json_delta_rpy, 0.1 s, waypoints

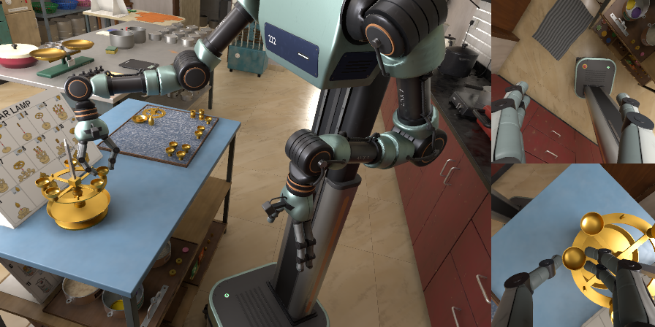R 552 -246 933, -9 34 -94, 98 19 -3, 31, tips 0 -24 146, 12 25 147, -12 23 146. L 204 237 981, 0 0 -100, -1 -100 0, 126, tips 0 75 145, 12 -74 147, -12 -74 147. Base. Camera 571 646 1526, -41 -73 -55, -90 43 10

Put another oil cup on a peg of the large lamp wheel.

{"right": {"position": {"x": -6.6, "y": -12.0, "z": 22.4}, "rotation": {"roll": 0.0, "pitch": -0.1, "yaw": -0.3}, "grip": 0.32, "thumb": {"thumb_x": 0.0, "thumb_y": -5.5, "thumb_z": 0.0}, "index": {"index_x": 0.0, "index_y": 5.0, "index_z": 0.0}, "middle": {"middle_x": 0.0, "middle_y": 5.5, "middle_z": 0.0}}, "left": {"position": {"x": -0.5, "y": -0.5, "z": 0.2}, "rotation": {"roll": 0.0, "pitch": 0.3, "yaw": 0.5}}, "base": {"forward": -0.3, "left": -0.2, "turn_left": 0.0}}
